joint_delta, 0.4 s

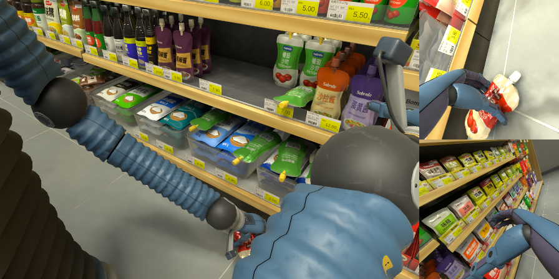R joints 30 25 -36 106 2 -32 111, 797 -18 658, 45 86 -26, 89 -46 0, 116, tips 15 -27 139, 23 111 142, 6 111 142, -11 111 137. L joints 25 11 -34 45 149 34 -120, 650 273 21, -3 24 -97, -99 -13 0, 59, tips 15 -2 143, 23 -75 142, 6 -76 142, -11 -80 138. Torso joints 209. Camera 468 -317 866, 10 81 -58, 99 -13 -2

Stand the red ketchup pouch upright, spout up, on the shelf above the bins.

L502499500496500499500480t499497501i500507500m500507500r500508500
